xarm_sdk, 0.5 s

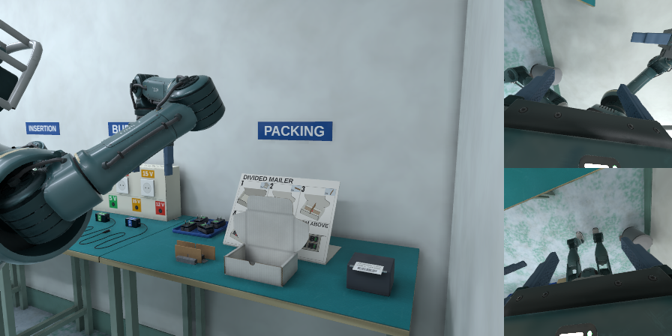R 406 -95 366, 0 0 -100, 0 -100 0, 110. L 337 120 309, 2 -91 -40, -19 -40 90, 110. Base. Camera -240 -802 493, 84 52 -14, 53 -85 -1
right.set_servo_cartesian([406.2, -94.6, 365.9, 180.0, 0.0, 0.0])
right.set_gripper_position(850)
left.set_servo_cartesian([336.6, 120.1, 308.8, 114.3, -10.3, -3.2])
left.set_gripper_position(850)
base.move(0.0, 0.0, 0.0)

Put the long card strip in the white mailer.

right.set_servo_cartesian([405.9, -94.4, 366.2, 180.0, 0.0, 0.0])
left.set_servo_cartesian([317.6, 148.7, 201.5, 147.7, -11.9, -29.7])
